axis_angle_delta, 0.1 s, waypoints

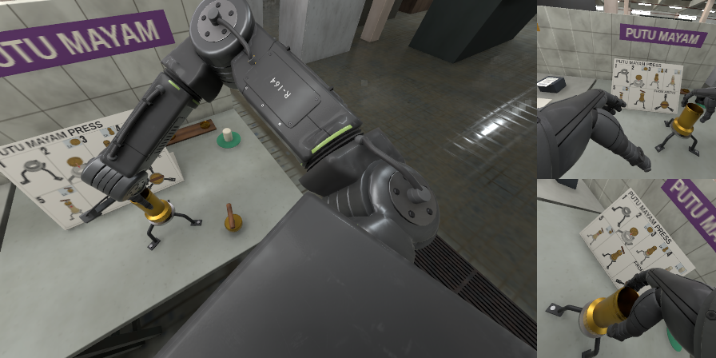R 515 9 193, -1 0 -100, 100 3 -1, 59, tips 13 3 104, 20 74 106, 5 74 105, -9 35 49, -18 34 44. L 442 272 281, 6 -71 -71, -100 -9 0, 81, tips 13 10 103, 18 -89 104, 3 -90 105, -11 -90 102, -24 -88 86. Base. Camera 102 -51 628, 38 -42 -82, -74 -68 0

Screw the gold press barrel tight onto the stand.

right position: 0.1 0.0 0.1; rotation: 0.01 -0.01 1.00 37.0; gripper: 5.7; thumb: 0.0 0.1 0.0; index: 0.0 0.0 0.0; middle: 0.0 0.1 0.0; ring: 0.0 -0.1 0.4; little: 0.1 -0.1 0.3
left position: 0.0 0.0 0.0
base: 0.0 0.0 0.0
